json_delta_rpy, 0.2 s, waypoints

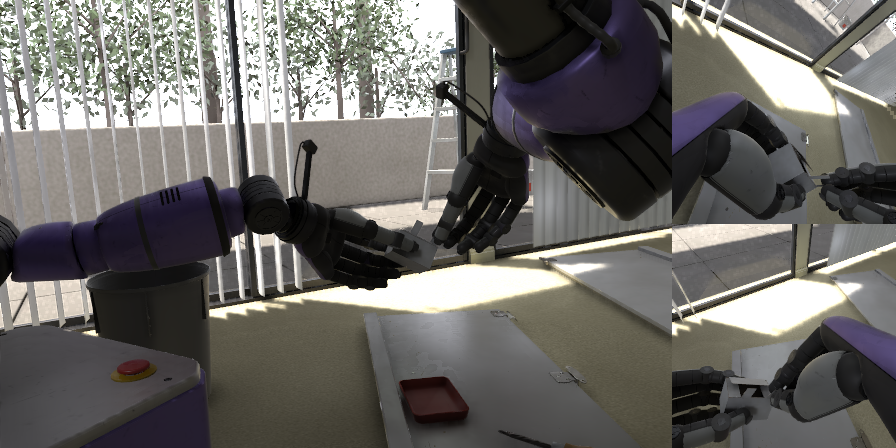R 981 -211 313, -15 52 -84, 99 6 -14, 0, tips 26 73 217, 38 90 220, 8 87 218, -22 88 213, -49 92 191. L 950 -125 280, 53 -78 -32, -69 -62 38, 54, tips 27 -41 218, 36 -121 220, 7 -121 219, -22 -116 213, -48 -119 191. Camera -57 -600 505, 84 53 -15, 53 -85 -6

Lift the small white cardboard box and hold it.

{"right": {"position": {"x": 4.1, "y": -6.5, "z": -3.2}, "rotation": {"roll": 6.4, "pitch": 4.0, "yaw": -0.3}, "thumb": {"thumb_x": 5.0, "thumb_y": 16.9, "thumb_z": -5.9}, "index": {"index_x": -2.1, "index_y": -16.0, "index_z": -6.3}, "middle": {"middle_x": 0.2, "middle_y": -2.6, "middle_z": -1.2}}, "left": {"position": {"x": -0.9, "y": 1.0, "z": 0.3}, "rotation": {"roll": -0.3, "pitch": -0.2, "yaw": -0.2}, "grip": 0.24, "thumb": {"thumb_x": 0.7, "thumb_y": -13.7, "thumb_z": -2.4}, "index": {"index_x": -0.4, "index_y": 9.4, "index_z": -1.9}, "middle": {"middle_x": 0.2, "middle_y": 3.7, "middle_z": -0.8}, "ring": {"ring_x": 0.0, "ring_y": 0.1, "ring_z": 0.0}, "little": {"little_x": -0.1, "little_y": -0.5, "little_z": 0.0}}}
